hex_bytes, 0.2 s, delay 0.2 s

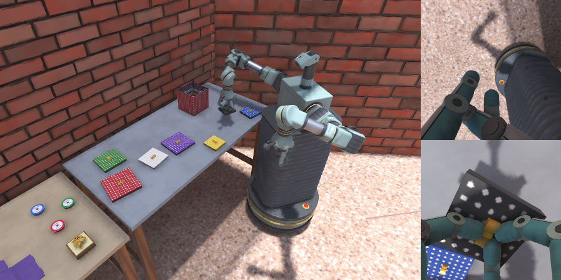R 102 1009 1532, 0 100 0, -52 0 85, 12, tips 0 -17 132, 10 7 131, -10 8 131. L 301 851 880, 0 100 0, -87 0 49, 32, tips 0 -34 130, 16 -14 157, -15 -7 155. Base. Camera 1936, 0 64 77, 100 1 0

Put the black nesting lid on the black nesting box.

9759DF6C57F9807AB1FFF800800800800800800800800800800800800800800800C5A800800800800800800800800800800800800
